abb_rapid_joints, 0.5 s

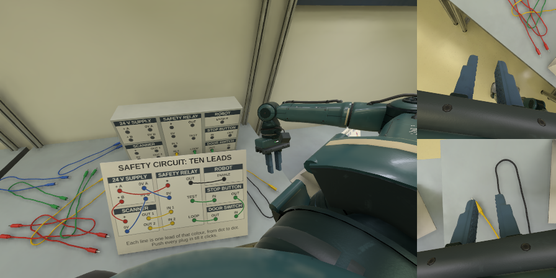R joints 96 92 -113 106 99 -99 -150, 239 -458 147, -48 13 -87, 27 96 0, 25. L joints 128 100 -93 128 94 -99 28, 337 418 374, 44 0 -90, 0 -100 0, 25. Torso joints 499. Base. Head -37 40. Camera 97 -50 587, 61 -46 -64, -60 -80 0
T_ROB_R: MoveAbsJ [95.6,92.3,-113.4,106.2,99.5,-99.1,-150.3], vmax, fine, tool0;
T_ROB_R: g_MoveTo 24.6;
T_ROB_L: MoveAbsJ [128.1,100.4,-92.9,127.8,93.6,-98.6,27.6], vmax, fine, tool0;
T_ROB_L: g_MoveTo 24.6;
Set_torso [499.3];
Set_base [0.0,0.0,0.0];
Set_head [-36.6,40.0];

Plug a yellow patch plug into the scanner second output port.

T_ROB_R: MoveAbsJ [91.6,85.4,-121.0,100.1,89.4,-89.8,-171.3], vmax, fine, tool0;
T_ROB_L: MoveAbsJ [129.0,100.7,-94.1,128.0,93.3,-98.5,27.5], vmax, fine, tool0;
Set_torso [501.5];
Set_base [0.1,0.0,0.0];
